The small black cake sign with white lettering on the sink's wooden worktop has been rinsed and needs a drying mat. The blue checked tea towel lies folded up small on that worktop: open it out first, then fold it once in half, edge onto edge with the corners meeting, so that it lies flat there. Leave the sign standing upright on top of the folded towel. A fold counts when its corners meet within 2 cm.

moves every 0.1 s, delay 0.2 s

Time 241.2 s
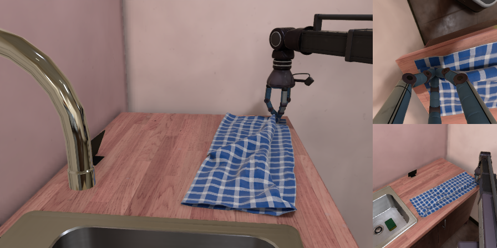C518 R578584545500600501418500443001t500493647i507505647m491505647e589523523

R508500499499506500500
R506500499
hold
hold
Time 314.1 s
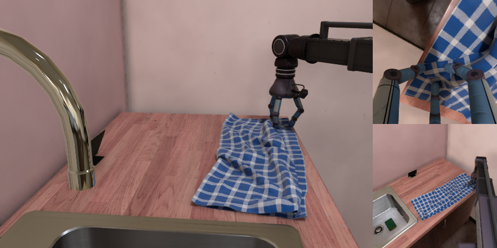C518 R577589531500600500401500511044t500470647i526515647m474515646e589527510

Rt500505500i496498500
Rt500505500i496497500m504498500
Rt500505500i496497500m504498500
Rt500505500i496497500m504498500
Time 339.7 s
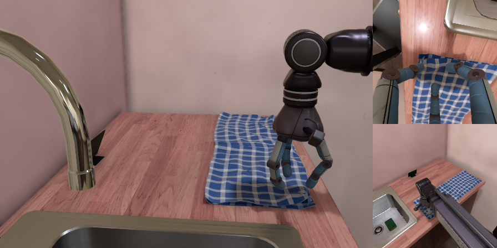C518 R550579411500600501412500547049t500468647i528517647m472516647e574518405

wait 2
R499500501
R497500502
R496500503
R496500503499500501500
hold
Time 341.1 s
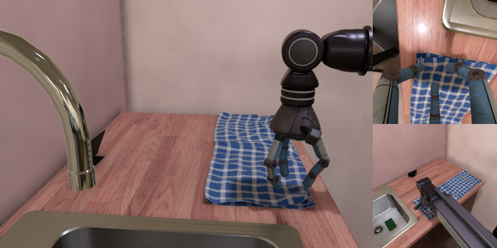C518 R549579412500600500412500547049t500468647i528517647m472516647e573518406

R500512500e499512500
R500519500e499519500
R500520500e499520500
R500515500e499515500
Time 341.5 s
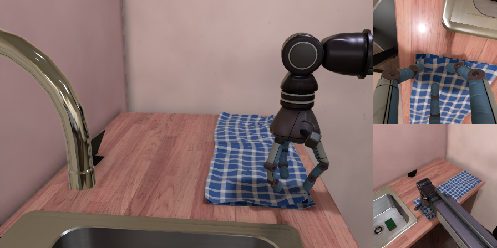C518 R549582412500600500412500547049t500468647i528517647m472516647e573521406

hold
hold
hold
R498499500
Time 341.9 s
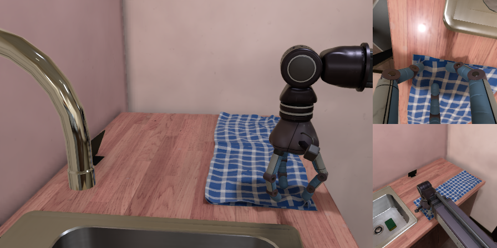C518 R549586412500600500412500547049t500468647i528517647m472516647e573525406

R496499501
R495500501
R495500501
hold
R498500500
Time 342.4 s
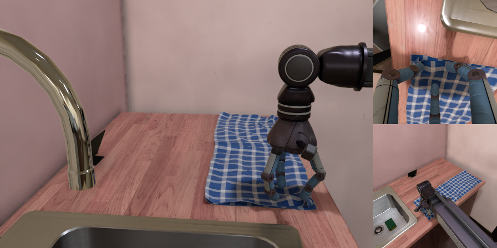C518 R548586412500600500412500547049t500468647i528517647m472516647e572525406

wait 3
R500501500
R500505500e499505499
R500509500e499509499
R500509500e499509499
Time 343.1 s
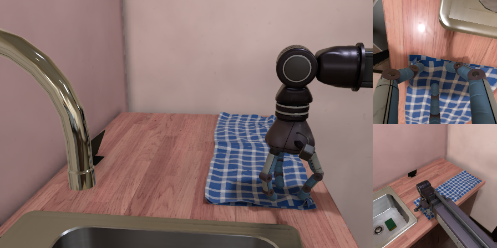C518 R547586412500600500412500547049t500468647i528517647m472516647e572525406

hold
hold
hold
hold
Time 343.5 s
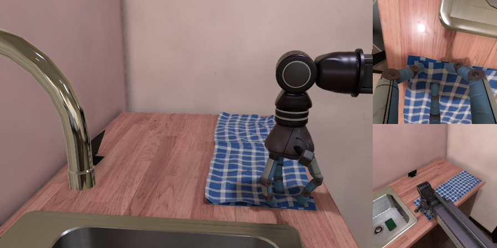C518 R547589412500600500412500547048t500468647i528516646m472516647e572527406

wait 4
Ri500500499
hold
hold
R499501498
R498501496500500499500i500500501
R497500493
R497500490
R497500490
R497500492i502500500
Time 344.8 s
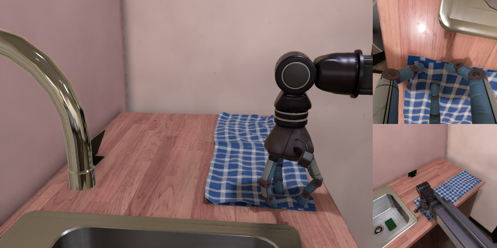C518 R547589411500600500412501547048t500468647i527516646m472516647e570527405

R498500495500501500500m500500499
Rt500499500
Ri503500501
hold
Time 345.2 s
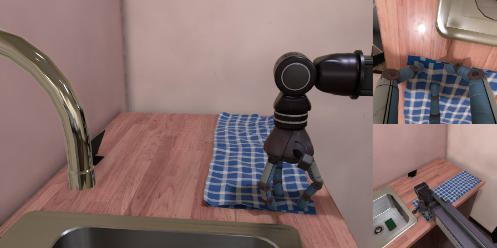C518 R546589408501600500412501548048t500468647i527516646m472516646e570527403

Ri503500501
hold
R500498499
R500492500i503501501e500492499
R500483500i503501501e500483499
R500474500i501501500e500476500
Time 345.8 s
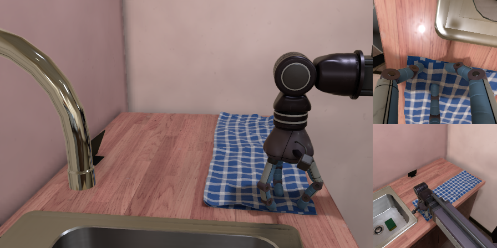C518 R546588408501600500412501548050t500467646i529516647m472516646e570527403

R500467500i499500500m500500501e500472500
R500465500e500471499
R500465500e500472499
R500466500e500472500
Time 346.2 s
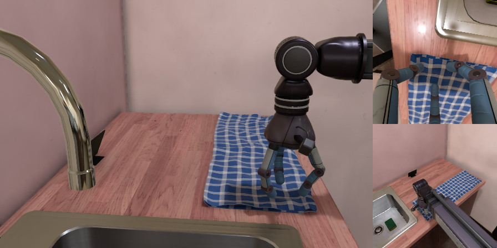C518 R546579408501600500412501548050t500467646i529517647m471516647e570518403

R500468500i499500500e500472500
R500475500e500475500
R500484500e500484500
hold
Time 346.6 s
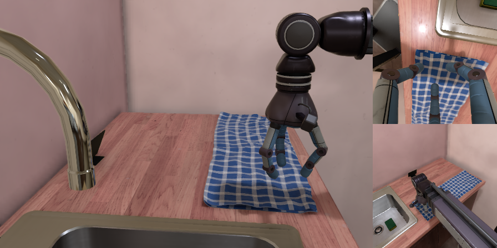C518 R546569408501600500412501548050t500467646i528516647m471516647e570508403

hold
hold
R487500506500491501500t500499500i501501500m499501500
R473500514501482503500
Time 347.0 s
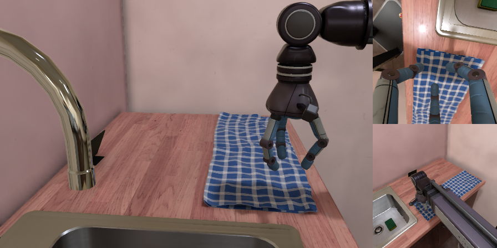C518 R546568408501600500412501548050t500467646i528516647m471516647e570506403

R455500524502470505500
R443500530502462506500
R436499534503457507500
R433499535504455507500
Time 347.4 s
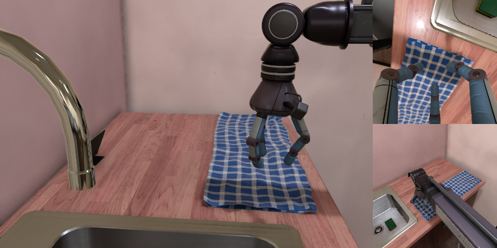C518 R531568416495600501401495514052t500466647i529517647m471517647e560506409

R433499536506455508500
R433498536507455508500
R433497536508455507500
R432497536509455507500
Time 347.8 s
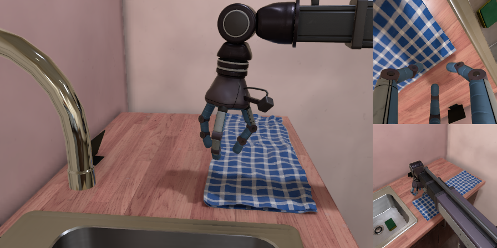C518 R510568427487599502406488468052t500466647i529517647m471517647e543507419

R432496536510455507500
R433496536511455507500
R433496536512455507500
R433496536513456507500
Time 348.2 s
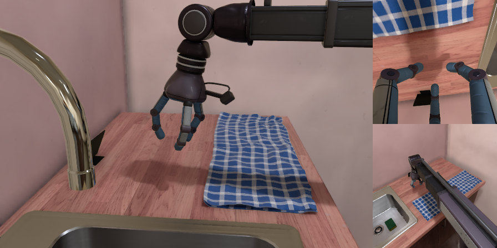C518 R487566440478597503437488424052t500466647i529517647m471517647e525506430

R433495536514456506500
R433495536515456506500
R433494536516457506500
R434494535517458506500
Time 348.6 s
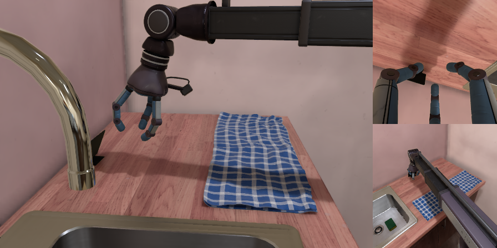C518 R461565454468595504491501400052t500466647i529517647m471517647e507506442

R443494530515464505500
R455495524512471504500
R472497515508482503500
hold
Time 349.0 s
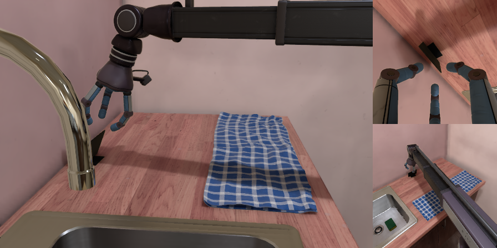C518 R444563464462592505527517405052t500466647i529517647m471517647e491506451

hold
R500499500
hold
hold
R500502500
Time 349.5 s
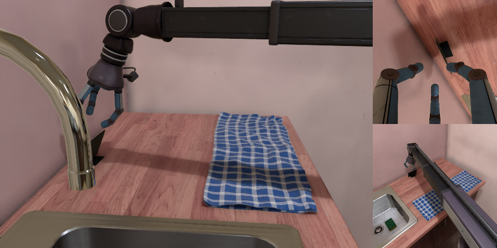C518 R440563466460591506534521408052t500466647i529517647m471517647e488507453

R500508500e500508500
R500517500e500517500
R500526500e498524500
R500532500e497528500
R500533500e497528500
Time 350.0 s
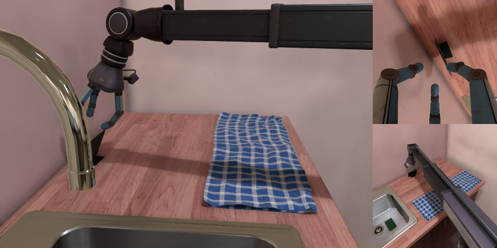C518 R440566466460591506534521408052t500466647i529517647m471517647e488511453

R500530500e500528500
R500522500e502523500
hold
R500504500
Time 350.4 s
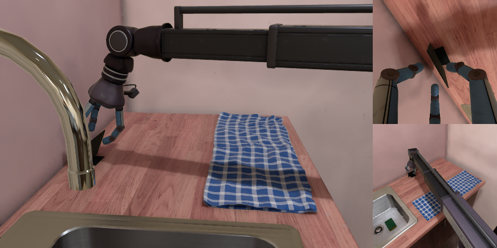C518 R440576466460592505534520408052t500466647i529517647m471517647e488521453

hold
hold
Rt500504500i495497500m505497500
Rt500505500
Rt500505500i495497500m505497500
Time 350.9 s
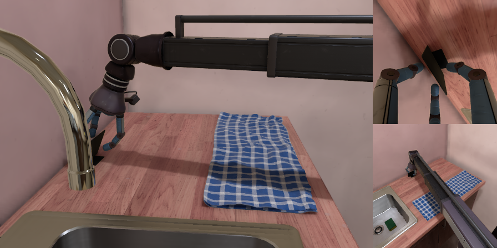C518 R440578466460591506534521408050t500467647i529517647m471517647e488522453

Rt500505500i495497499m505497499
Rt500505500i495497499m505497499
Rt500505500i495497500m505497500
Rt500505500i496497500m504498500
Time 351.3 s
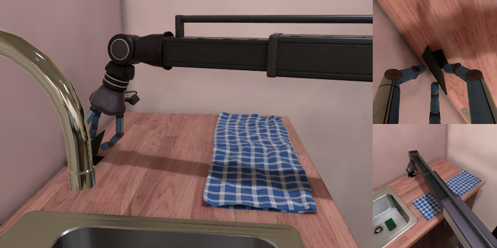C518 R440578466460591506534521408036t500474646i522513646m478513646e488522453

Rt500505500i496497500m504498500
Rt500505500i496497500m504497500
Rt500505500i496498500m504497500
Rt500505500i496498500m504498500
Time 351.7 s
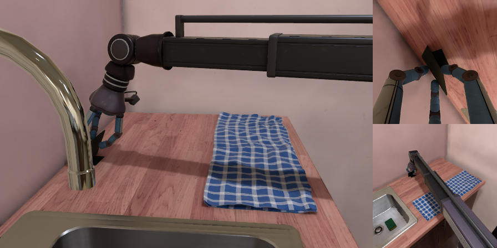C518 R440578466460591506534521408025t500480646i518510647m482510646e488522453

Rt500505500i495498500m504498500
Rt500505500i496497500m504498500
Rt500505500i496497500m504497500
Rt500505500i495497500m504497500
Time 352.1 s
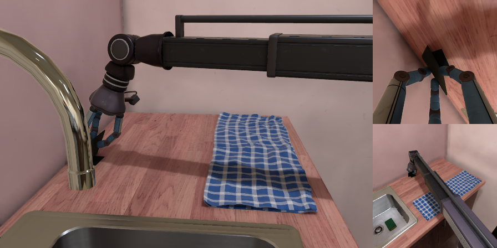C518 R440578466460591506534521408014t500486647i513508647m487508647e488522453

Rt500505500i495497500m505497500
Rt500505500i495497500m505498500
Rt500503500i499500500m505498500
Rt500499500m506497500
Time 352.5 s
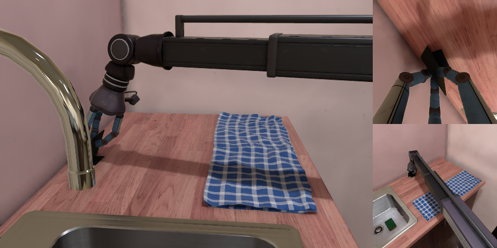C518 R440578466460591506534521408004t500491647i509505648m491505647e488522453

Rt500504498i493496496m506497497
Rt500508495i487492492m510495493
Rt500512493i483490489m514494489
Rt500511494m513494491
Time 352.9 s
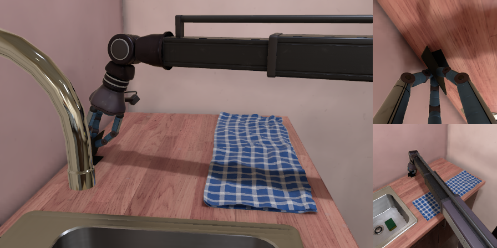C518 R440578466460591506534521408001t500491647i509505647m493503648e488522453

hold
Ri485491491
hold
hold
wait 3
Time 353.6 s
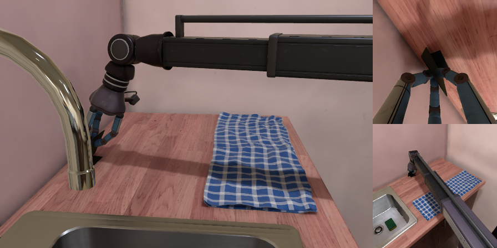C518 R440578466460591506534521408000t500493646i508505647m494503646e488522453

hold
Ri486490491m513495492
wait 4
R500499499
R500493499e500493500
R500484500m513496492e500484500
R500476500e501477500
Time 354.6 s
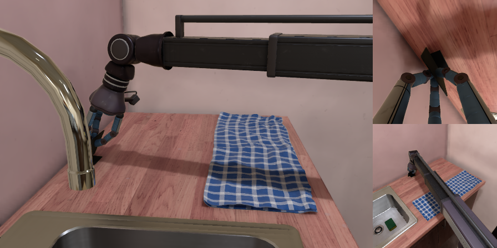C518 R440577466460591506534521408000t500493646i508505647m494503646e488521453

R500473500e500473500
R500477500e500478500
hold
hold
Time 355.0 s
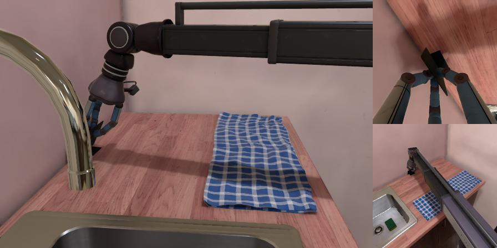C518 R440569466460591506534521408000t500493646i508505647m494503646e488513453

R500499500
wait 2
R514499500
R529499500t501509495i485489490m514497492
R550499500
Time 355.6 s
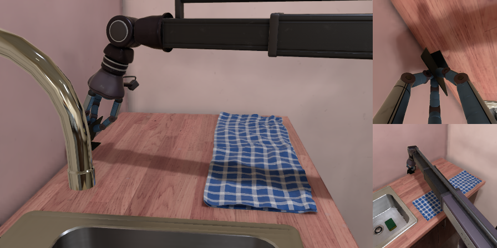C518 R441568466460591506534521408000t500493646i508505647m494503646e489512453

R563500500
R571500501
R574500501
R575500501
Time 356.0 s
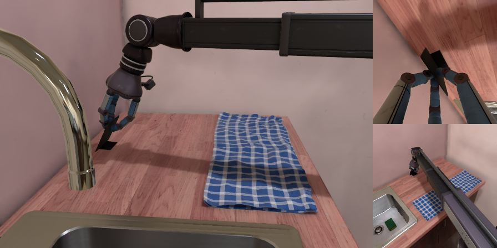C518 R460568466460591506534521408000t500493646i508505647m494503646e508512452

R575500500
R575500501
R574500501
R574500501
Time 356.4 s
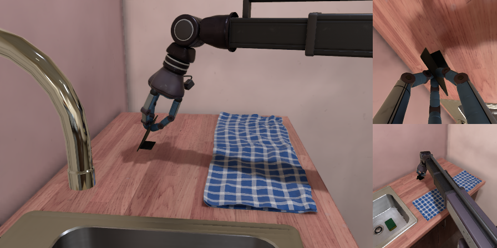C518 R486568466459591506534521408000t500493646i508505647m494503646e533512451

R574500500
R575500500t501509495m513497493
R575500501
R575500501
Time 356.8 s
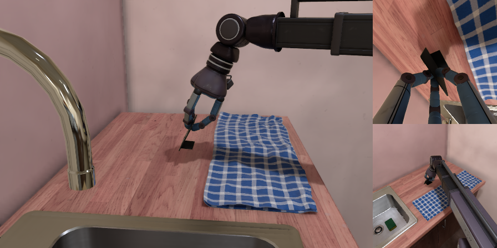C518 R511568466459591506534521408000t500493646i508505647m494503646e558512449

R572500501
R563500501
R550500500
R531500500499501500500
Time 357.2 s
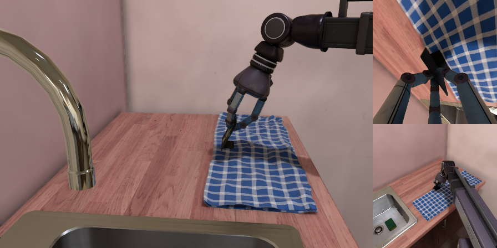C518 R536568466459591505534521408000t500493646i508505647m494503646e581512447

hold
hold
R500500500500500499500
hold
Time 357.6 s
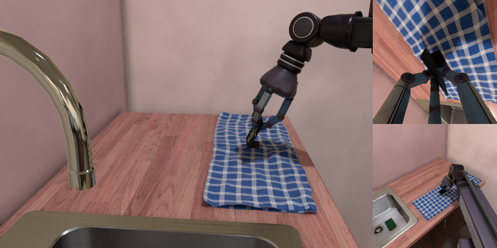C518 R544568465459591505533520408000t500493646i508505647m494503646e588512446

hold
R500503500e500503499
R500509500e501509499
R500517500t501509496m513498494e501517499
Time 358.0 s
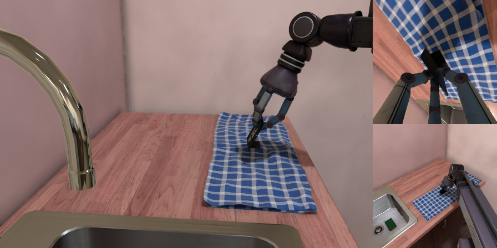C518 R544568465460591505533520408000t500493646i508505647m494503646e588512446

R500522500e501522499
R500521500e501522500
R500514500t501509495m513498493e501515500
Rt501509495
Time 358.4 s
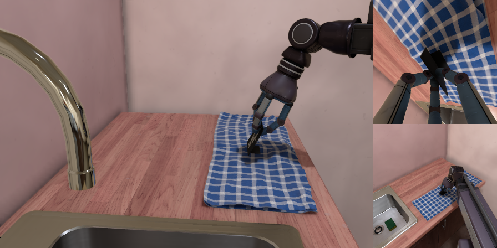C518 R544574465460591505533520408000t500493646i508505647m494504646e588518446

Rt501509495
Rt501508495
Rt501508495
Rt501508495
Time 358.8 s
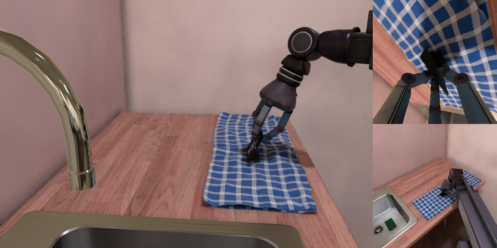C518 R544576465460591505533520408000t500493646i508505647m494504646e588520446

Rt500510494i484491490m512493491
R500501500
R500503500
R500505500
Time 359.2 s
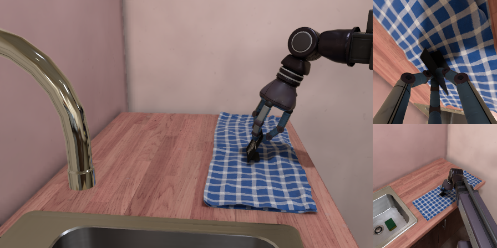C518 R544576465460591505533520408000t500493646i508505647m494503646e588520446

hold
hold
hold
hold
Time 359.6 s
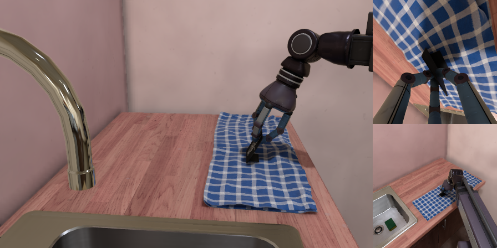C518 R544577465460591505533520408000t500493646i508505647m494503646e588521446

Rt500505497i492494495m507496496
Rt500501500i499499500m501500500
Rt500499500i501500500m499501500
Rt500499500i501501500m499501500
Rt500498499i501501499m498501499
Rt500497499i502501499m498501499
